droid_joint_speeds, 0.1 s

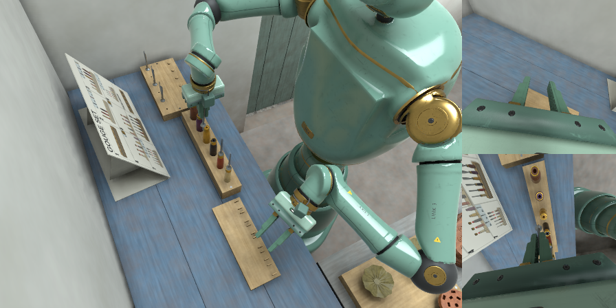R joints 70 40 -67 114 120 -129 25, 425 -172 989, 1 0 -100, -100 1 -1, 4. L joints 45 55 -72 138 37 -113 -54, 438 246 964, 78 19 -60, 25 -97 1, 36. Torso joints 361. Base. Camera 688 425 1814, -28 -45 -85, -89 45 6

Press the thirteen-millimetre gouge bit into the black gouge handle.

[0.16, -0.25, -0.18, 0.03, 0.06, 0.00, 0.33, 1.00, 0.02, 0.00, 0.02, 0.03, 0.05, -0.04, 0.00, 0.67, -0.012, 0.000, 0.000, 0.00]
